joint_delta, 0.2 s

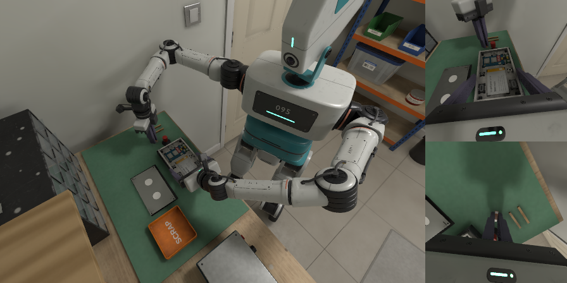R joints 91 94 -91 114 -90 90 -95, 337 -470 901, 0 0 -100, -91 -41 0, 9. L joints 98 -4 -117 75 -10 34 -83, 374 -257 928, -29 -77 -56, -93 35 0, 116. Torso joints 335. Base. Camera 680 64 1648, -51 -32 -80, -53 85 0

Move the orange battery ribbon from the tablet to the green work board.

R500498500497501500499511 L496493491495495496501490 B500500500
